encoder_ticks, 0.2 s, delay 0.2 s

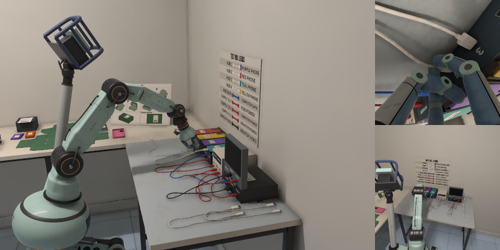R joints -19 22 87 -18 37 29, 609 163 26, 41 0 -91, 91 1 41, 12, tips 0 28 100, 7 -3 144, -6 -3 144. Torso joints 74. Base. Camera 170 -1496 710, 22 93 -30, 97 -24 -2
1837,2294,3039,1838,2467,2380,12,0,28,100,7,-3,144,-6,-3,144,74,0,0,2048

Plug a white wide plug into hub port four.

1839,2299,3028,1842,2473,2374,14,0,28,102,0,8,143,-1,9,144,74,0,0,2048
